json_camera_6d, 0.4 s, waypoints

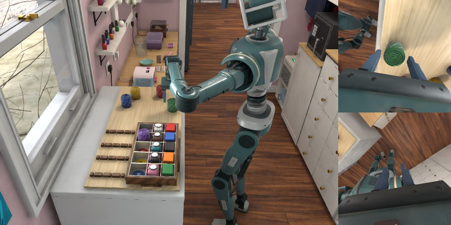R 314 -604 1628, -1 83 56, 47 -49 73, 30. L 17 -64 1460, 0 83 56, -100 -2 4, 68. Base. Camera 843, 0 -83 -56
{"right": {"position": [0.314, -0.604, 1.628], "rotation": [-0.881, -0.271, 0.389, 0.474, -0.493, 0.730], "gripper": 0.030}, "left": {"position": [0.017, -0.064, 1.460], "rotation": [-0.048, 0.564, -0.824, -0.999, -0.025, 0.041], "gripper": 0.068}, "base": [0.000, 0.000, 0.000]}

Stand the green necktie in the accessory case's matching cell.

{"right": {"position": [0.314, -0.604, 1.628], "rotation": [-0.881, -0.271, 0.388, 0.474, -0.492, 0.730], "gripper": 0.030}, "left": {"position": [0.017, -0.060, 1.462], "rotation": [-0.048, 0.565, -0.823, -0.999, -0.025, 0.040], "gripper": 0.068}, "base": [0.000, 0.000, 0.000]}
